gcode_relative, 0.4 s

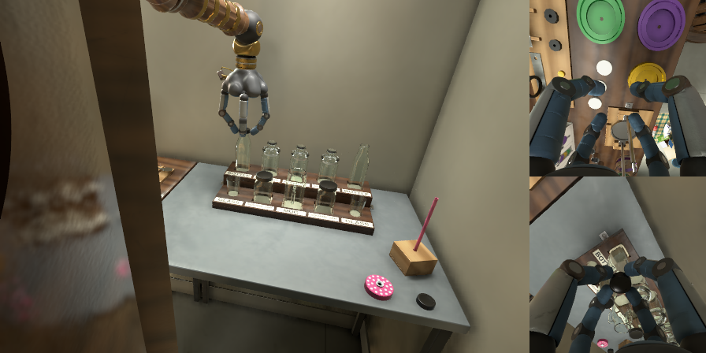R 764 -84 196, 0 0 -100, 10 -100 0, 35, tips 0 -23 178, 29 -2 179, 0 31 178, -25 0 178. L 574 355 167, 0 0 -100, -71 -71 0, 59, tips 0 39 179, 40 0 179, 0 -39 179, -39 0 179. Base. Camera -99 -190 493, 88 3 -47, 7 -99 7

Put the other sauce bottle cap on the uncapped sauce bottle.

T1 G91 G1 X-14.4 Y-15.2 Z30.6 A-0.1 B-0.1 C1.7 S54.6
T1 M100 (thumb) 0.0 -11.1 1.2
T1 M100 (index) 4.8 1.2 0.1
T1 M100 (middle) 0.0 5.2 1.4
T1 M100 (ring) -8.3 0.0 0.9
